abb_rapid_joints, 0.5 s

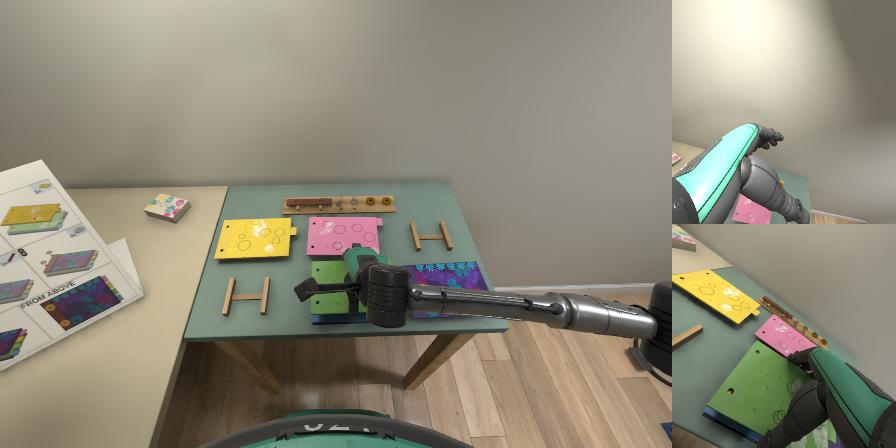R joints 48 40 -86 124 9 -80 87, 367 -30 47, 4 8 -100, 100 3 4, 96, tips 15 -16 121, 21 111 122, 4 109 124, -13 109 121, -27 99 105. L joints 73 38 -29 121 62 -91 107, 465 58 530, 24 -82 -51, -92 -35 14, 96, tips 15 12 123, 21 -106 124, 4 -106 125, -13 -107 122, -28 -104 102. Torso joints 332. Base. Head 0 48. Camera 98 0 564, 64 0 -77, 0 -100 0
T_ROB_R: MoveAbsJ [47.7,40.2,-85.7,124.1,9.1,-79.5,87.0], vmax, fine, tool0;
T_ROB_R: g_MoveTo 96.0;
T_ROB_R: Set_thumb [15.0,-16.2,121.2];
T_ROB_R: Set_index [21.3,111.2,122.0];
T_ROB_R: Set_middle [4.2,109.0,123.7];
T_ROB_R: Set_ring [-12.7,109.2,120.7];
T_ROB_R: Set_little [-27.4,98.9,105.2];
T_ROB_L: MoveAbsJ [73.0,38.1,-28.8,121.5,61.7,-90.7,107.0], vmax, fine, tool0;
T_ROB_L: g_MoveTo 96.0;
T_ROB_L: Set_thumb [15.0,12.0,123.1];
T_ROB_L: Set_index [21.1,-105.6,124.2];
T_ROB_L: Set_middle [4.0,-106.2,125.3];
T_ROB_L: Set_ring [-12.6,-106.9,121.5];
T_ROB_L: Set_little [-28.1,-104.4,102.2];
Set_torso [332.5];
Set_base [0.0,0.0,0.0];
Set_head [-0.1,47.8];

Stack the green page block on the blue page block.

T_ROB_R: MoveAbsJ [47.1,39.9,-86.1,122.8,8.3,-78.4,87.2], vmax, fine, tool0;
T_ROB_R: g_MoveTo 95.8;
T_ROB_R: Set_thumb [12.9,-4.5,123.2];
T_ROB_R: Set_index [21.2,99.7,126.1];
T_ROB_R: Set_middle [3.9,103.5,124.9];
T_ROB_R: Set_ring [-12.7,102.2,122.7];
T_ROB_R: Set_little [-28.4,102.0,104.2];
Set_base [0.0,-0.1,0.0];
Set_head [-0.3,47.7];
